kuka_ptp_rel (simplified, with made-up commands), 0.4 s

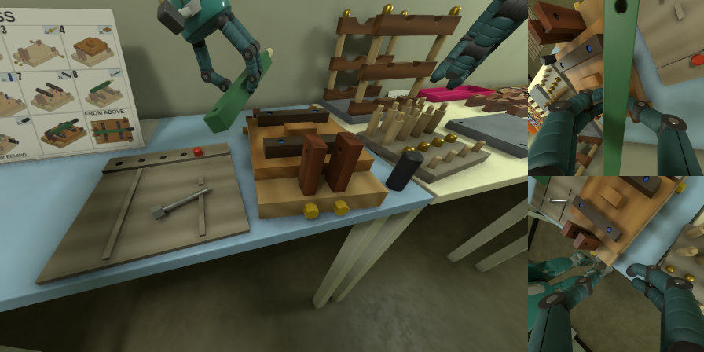R joints 95 81 -86 100 122 -69 73, 456 -248 202, -4 38 -92, 75 -60 -28, 44, tips 0 -31 146, 12 30 147, -12 30 146. L joints 79 42 -56 81 -88 75 122, 547 40 161, 6 -46 -89, 32 85 -42, 22, tips 0 20 144, 12 -20 146, -12 -20 146. Torso joints 479. Base. Head 0 40. Camera 193 0 243, 77 0 -64, 0 -100 0

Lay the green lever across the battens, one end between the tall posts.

R: PTP_REL {A1 -0.98, A2 -14.94, A3 2.40, A4 -22.20, A5 15.25, A6 -1.59, A7 18.75}
R: GRIP(43.9)
L: PTP_REL {A1 -3.74, A2 -4.16, A3 2.51, A4 8.13, A5 -2.31, A6 -12.74, A7 28.25}
L: GRIP(7.5)
